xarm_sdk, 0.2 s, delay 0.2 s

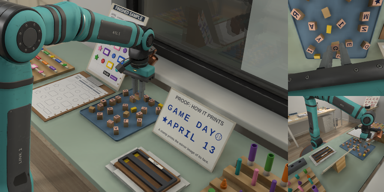R 698 -4 805, 0 0 -100, 7 100 0, 19. Camera -314 -647 1536, 72 44 -53, 53 -85 2
arm.set_servo_cartesian([698.4, -3.9, 804.5, 179.8, 0.0, 175.8])
arm.set_gripper_position(145)

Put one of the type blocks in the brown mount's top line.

arm.set_servo_cartesian([627.1, -54.2, 827.2, 179.7, 0.0, 202.8])
arm.set_gripper_position(0)
